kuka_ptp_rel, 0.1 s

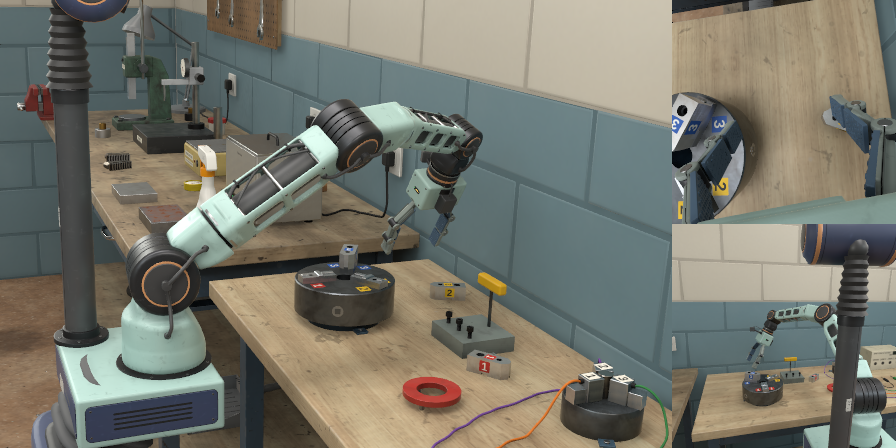R joints 6 52 44 62 -5 68 -76, 613 294 132, -7 48 -88, 99 16 1, 111. Torso joints 293. Base. Camera -259 -1382 690, 37 89 -27, 93 -38 3

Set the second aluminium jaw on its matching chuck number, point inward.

PTP_REL {A1 0.60, A2 -0.26, A3 -1.15, A4 2.15, A5 1.13, A6 -6.03, A7 4.09}
